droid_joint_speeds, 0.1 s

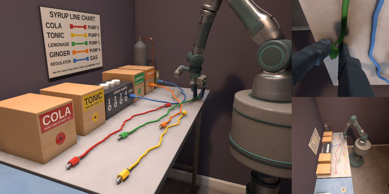R joints 6 36 128 -65 19 145, 469 -117 20, 10 -30 -95, 99 5 9, 20. Torso joints 236. Base. Camera -217 977 382, 69 -67 -28, -70 -72 0

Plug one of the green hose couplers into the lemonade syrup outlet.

[0.01, -0.35, 0.06, 0.67, 0.15, -0.72, 1.00, 0.000, 0.000, 0.000, 0.00]
